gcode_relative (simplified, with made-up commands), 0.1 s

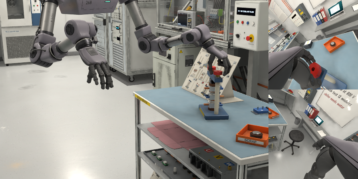R 502 -368 313, 0 0 -100, 100 0 0, 96, tips 15 -12 123, 26 105 124, 5 106 125, -16 106 122, -40 102 103. L 558 362 242, 0 0 -100, -97 -25 0, 52, tips 15 -13 124, 24 -80 125, 5 -80 125, -11 -40 65, -27 -38 58. Base. Camera 1614 -1287 657, -69 68 -25, 71 71 -1

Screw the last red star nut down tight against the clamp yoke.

T2 G91 G1 X8.5 Y11.4 Z1.5 A0.0 B0.0 C1.6 S52.6
